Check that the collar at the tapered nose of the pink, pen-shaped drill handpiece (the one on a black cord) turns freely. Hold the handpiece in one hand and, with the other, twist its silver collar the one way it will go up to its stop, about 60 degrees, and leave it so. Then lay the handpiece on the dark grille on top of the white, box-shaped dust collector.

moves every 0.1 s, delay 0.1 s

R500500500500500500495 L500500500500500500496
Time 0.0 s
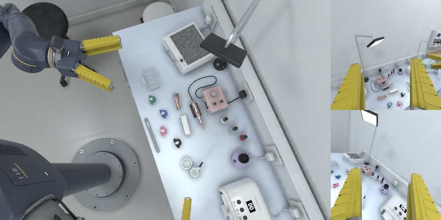C577 R534692215550507586585476453110e445751165 L466650317599507491491492401110e356689377

R500503506498499501500 L503503501500500501500
R500508515494498502487 L507508503500501503488
R500514526490496503500 L512514506500501505500
R499519536486495504479 L516518508501501506483
R499522540484494505500e528490486 L519521509501502507500
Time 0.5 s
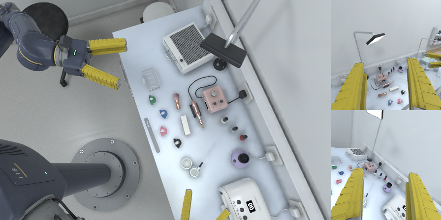C577 R534697223546518587588474459096e448750162 L470654319599512490491491401096e357688377

R499523541483494505490e535489488 L519522509500502508493
R499523540483494505500e540487490 L519522509500501508500
R498523540483494505490 L518522509500501508494
R499523541483495505500 L517522508500501508500
R499523541483495504492 L517523509501501507495
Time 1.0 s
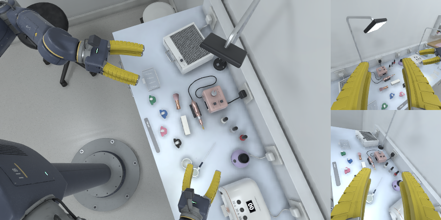C577 R534710246533548581594472478074e467744156 L481666324596526487489490401080e360685378

R499524541483494503500 L517523508501501507500e508499499
R499526542483494503494e561471507 L517523508500502507496
R500526540483495502500e564463507 L514520507500501506500
R499526537483495501500e560463515 L511516505500501505500
R499524535485495500495e556462520 L506510504
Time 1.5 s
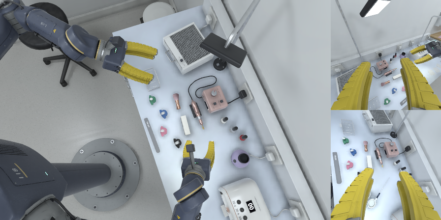C577 R534723268524573564596473496063e498730160 L489678328591538485488490401073e364683378

R500523533486495500500e554458522 L503504503500500501500
R500522530487496500496e549457526 L500501500
R500521528488496499500e542462531
R500521528488496499500e535468536
R500522528488496499496e528473542
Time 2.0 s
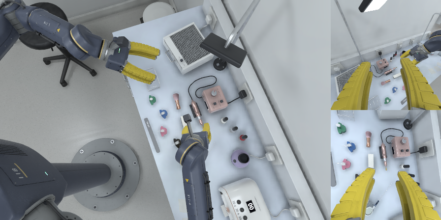C577 R533736285521587545595472510056e525709173 L491680329591539485488490401073e365683378

R500523530487496499500e523477547 L500500500
R500524531487496498500e518482553
R500526534485495498496e512486559
R500528536484495498500e506489565
R499525535485496498500e502488562
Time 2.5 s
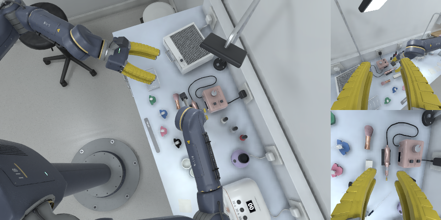C577 R533750302521595522593474525051e537698201 L491680328591539485488490401073e365683378

R499520528488496498500e500487552
R500512517492498498500e499490533
R500505507497499499500e500495514
R500501501500500500497
hold
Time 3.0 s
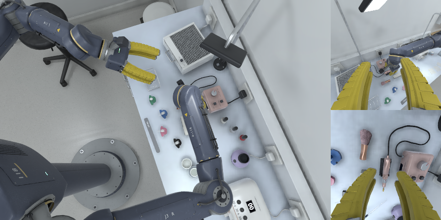C577 R533758313523597508591476533051e537693224 L491680328591539485488490401073e365683378

hold
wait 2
R500500500
hold
hold
R502510501500500500493e500500502
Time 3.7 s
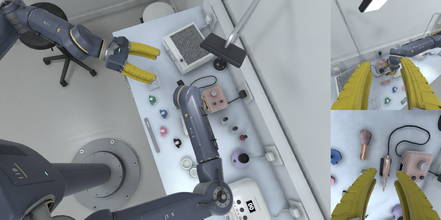C577 R533758313523597508591476533049e537693224 L491680328591539485488490401073e365683378

R505521502500500500485e499500504
R508527503e499499506
R508526503500501500483e499498507
R505520502e500498505
R503512501e500499503
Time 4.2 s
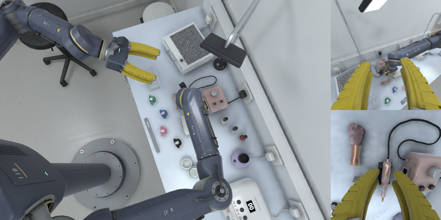C577 R537770314523597507592476532033e537692226 L491680328591539485488490401073e365683378

R501506500e500499501
R500502500
hold
R500501500500500500479
hold
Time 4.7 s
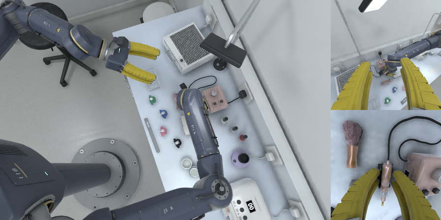C577 R537772314523597508592476532033e537692227 L491680328591539485488490401073e365683378

hold
hold
hold
hold
hold
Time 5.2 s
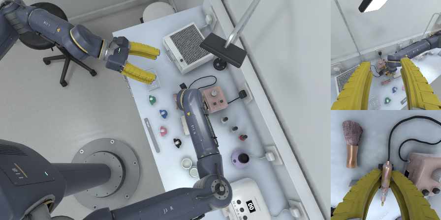C577 R537772314523597508592476532020e537692227 L491680328591539485488490401073e365683378

hold
R500490501e504490501 L501502501501500501500
R500479501500502501500e508480502 L503504501501500502497
R500465502500507504500e509475502 L505506501
R500457503500512507500 L505507502500500502500
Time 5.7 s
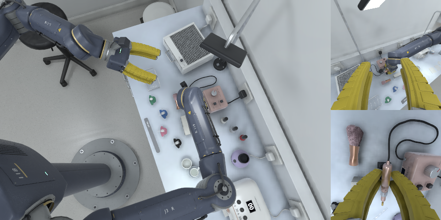C577 R537766314522597507593477529020e538688228 L491681329590541485488490401073e366683378

R500456504500515509500 L505508503500501502500
R500460504500516510500 L505508503500501502496
R500471504500517510500 L506508503500500502500
R500481505500517510500 L506508503500500503500
R499490505499516510500 L505508502
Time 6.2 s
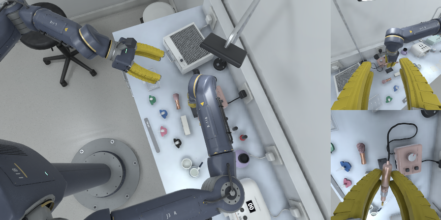C577 R537746316507600504600493501020e541678228 L495685330588544484487490401069e368682377

R499494505500516509500 L505508503500501502496
R499497504500517509500 L505508503500501502500
R500497504500517509500 L506508503500500502500
R500497504500516509500 L505508502500500503500
R499497504500516509500 L505508502500500503497
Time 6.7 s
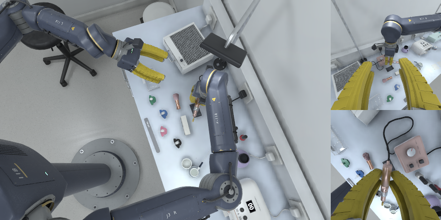C577 R536743319490599504595511470020e540680230 L498690332586548483487489401066e370681377

R499497504500516509500 L505508503500500502500
R500496505501516509500 L505508503501501502500
R499496505501516509500 L505508502501501502500
R499497504500516509500 L505508502500500502500
R499497505500516509500 L505509502500500502500
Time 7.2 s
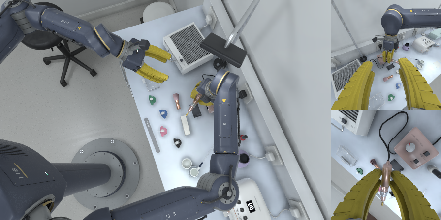C577 R536742321475596510578526443020e539684230 L500694333584551483486489402064e373680377

R500496505500517510500 L505509503500500502497
R500497504500517510500 L505508502500500502500
R500496505501516509500 L505508502500501502500
R499497505501516509500 L505508502500501502500
R500497505500516509500e495514495 L505509503500500502500
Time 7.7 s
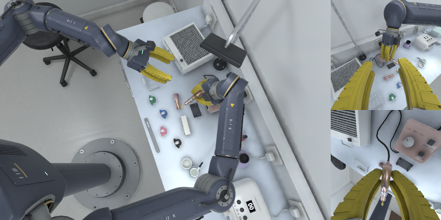C577 R536740324463591520551538423020e538688228 L503699334582554482486489402062e375680376

R500497504500517509500 L505509503500500502500
R500496505500517509500 L504508502500500502497
R500496504500516510500 L505508502500500502500
R500497505500516510500 L505508502500501502500
R500497505501516509500 L505508502501501502500
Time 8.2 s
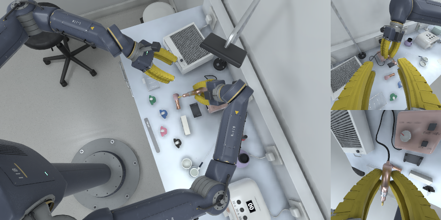C577 R536738326455583533517544412020e536695226 L506704335580558482486488402060e378680375

R499496505501516509500 L505508503501500502500e505503497
R500496505500517509500 L505509502500500502500
R500497505500517509500 L505509502500500502497
R500497505500516510500 L505508502500500502500
R500496505501516510500 L505508503500500502496
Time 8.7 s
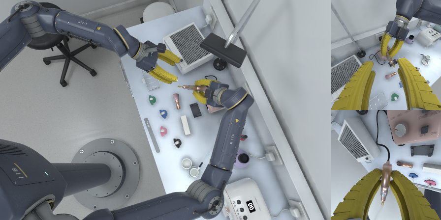C577 R536736329455575548481544412020e533702222 L509708337577561481486488402060e381681374

R500496505501517509500 L505509503500500502500
R499496504500516509500 L504508502500501502500
R500497504500513508500 L503507502500501502500
R500498503501510506500 L503505502
R500499501
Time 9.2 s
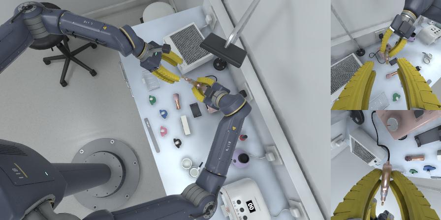C577 R536735332458568560451539422020e529709218 L511713338575563481485488402057e384681373

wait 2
L500500500
L501501500500500500491
L507507498
L514513496500500500477
L521519495
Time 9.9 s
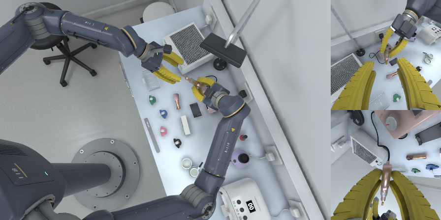C577 R536734332458567562448538423020e528711217 L513714338575563481485487402057e385682372

L524521494500500499469
L523520494
L520517495500500499486
L515513496
L510508498
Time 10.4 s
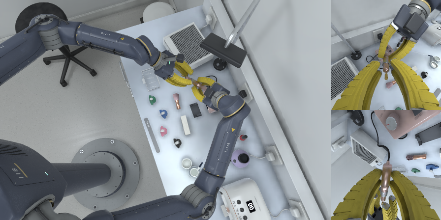C577 R536734332458567562448538423020e528711217 L524724335575563480484487402023e395688364

L504504499
hold
hold
L500499500500500500476
hold
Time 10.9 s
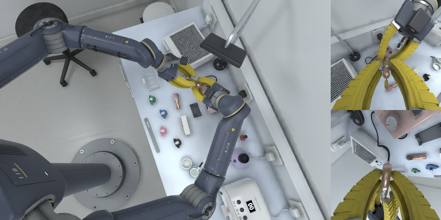C577 R536734332458567562448538423020e528711217 L527727334575563480485487402023e397689362

hold
hold
hold
hold
hold
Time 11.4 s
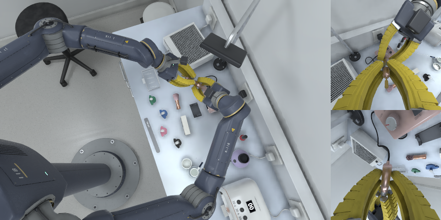C577 R536734332459567562448538424020e528711217 L527727334575563480484487402002e397689362

hold
hold
hold
L500500501492493502500
L500500501483486504500
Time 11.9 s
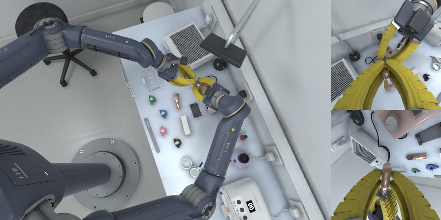C577 R536734332458567562448538424019e528711217 L527727334575563480486486402000e398689362

R500500500500500500500 L500500500476480506500
L500500500471476508500
L500500500469474508500
L500500500469474508500
L500500500472477507500
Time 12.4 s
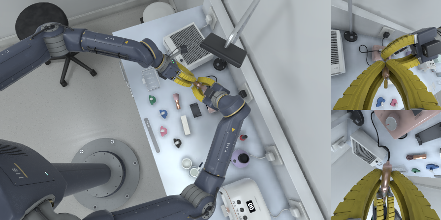C577 R536734332458567562448538423019e528711217 L527727334576562480529441424000e397693361

L500500500476481506500
L500500500483486505500
L500500500490491503526
hold
L500500501499499500500
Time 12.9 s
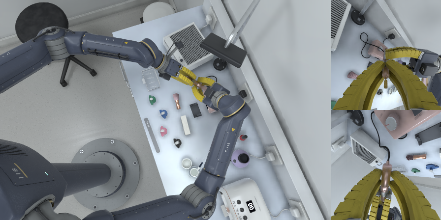C577 R536734332458567561448538423019e528711217 L527727334576562480551425458000e397696359

hold
L500500500
hold
hold
hold
L491492502500500500507
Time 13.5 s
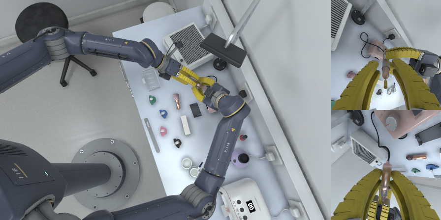C577 R536734332459567562448538424019e528711217 L527727334576562480551425459033e397696359

L480484505500500500521
L469476508
R500500502499501500500 L462473508500500500529e468491521
R499501511497502498500 L456475506e462492521
R498502523495503495500 L452481504499501501532e459493520
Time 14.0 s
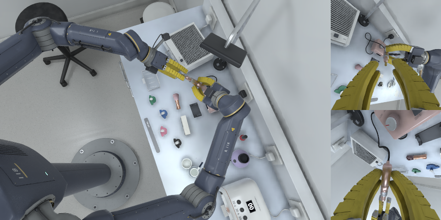C577 R536735333459568561447538424019e528711217 L512716337576562481551425459033e386693367

R497505532492504491500 L450486502
R497507537489506489500 L448489499499501500531
R497507538488507488500 L448492497
R498507537488507487500 L449493498500501501507
R497509537488507487500 L458494498
